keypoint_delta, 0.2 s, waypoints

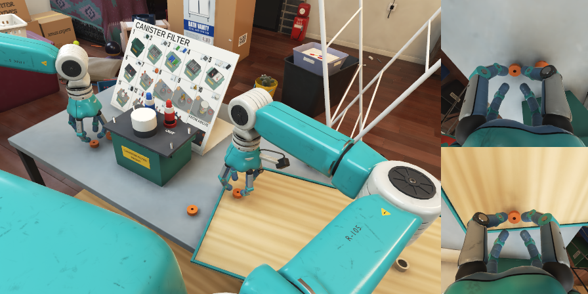R 77 513 488, 0 100 1, -94 0 -35, 35, tips 0 -24 123, 24 0 123, 0 24 123, -24 0 123. L -336 520 664, -1 100 0, 11 0 99, 32, tips 0 23 122, 22 0 122, 0 -22 122, -23 0 121. Base. Camera 566, 4 63 77, 100 -6 0

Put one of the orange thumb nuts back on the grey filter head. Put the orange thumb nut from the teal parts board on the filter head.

R499506500505499502496499499i500500500m500500500r499500500 L499506501500500477504500517t500488495i484500492m500516492r516500492 B500500500
